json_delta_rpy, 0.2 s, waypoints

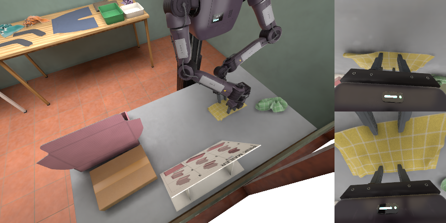R 397 20 14, 0 -1 -100, 1 100 -1, 41. L 298 24 16, 45 0 -90, 0 100 0, 41. Base. Camera 734 -606 885, -52 23 -83, 46 88 -4

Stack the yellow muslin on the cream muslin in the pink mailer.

{"right": {"position": {"x": -1.2, "y": -0.4, "z": -2.5}, "rotation": {"roll": -0.2, "pitch": 0.2, "yaw": 0.0}, "grip": 0.33}, "left": {"position": {"x": -0.6, "y": 0.8, "z": -2.3}, "rotation": {"roll": 0.4, "pitch": 0.4, "yaw": -0.1}, "grip": 0.33}, "base": {"forward": 0.1, "left": 0.0, "turn_left": 0.0}}
